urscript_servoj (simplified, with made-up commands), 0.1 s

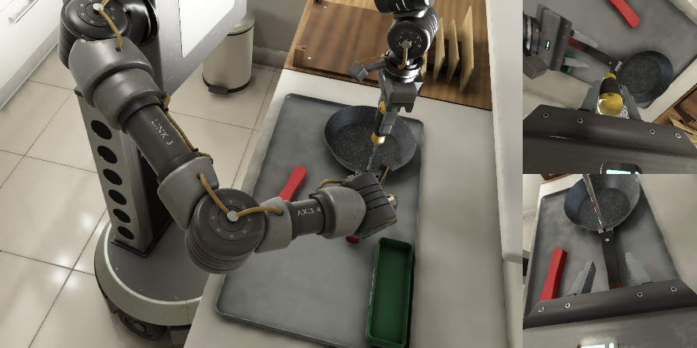R joints 71 31 -84 84 -54 21 -139, 535 -69 83, -14 72 -68, 98 20 0, 54. L joints 115 -2 -113 87 -68 26 -154, 520 3 236, 0 0 -100, -45 89 0, 33. Torso joints 745. Base. Camera 588 -800 941, -24 61 -76, 90 43 6
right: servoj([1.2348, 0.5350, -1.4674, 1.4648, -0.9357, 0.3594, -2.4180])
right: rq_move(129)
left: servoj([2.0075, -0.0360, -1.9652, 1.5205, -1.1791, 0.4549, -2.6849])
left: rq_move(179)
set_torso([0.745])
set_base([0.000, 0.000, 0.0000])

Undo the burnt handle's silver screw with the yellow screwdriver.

right: servoj([1.2313, 0.5348, -1.4685, 1.4624, -0.9326, 0.3578, -2.4210])
left: servoj([2.0059, -0.0402, -1.9677, 1.5146, -1.1811, 0.4586, -2.6876])
left: rq_move(202)
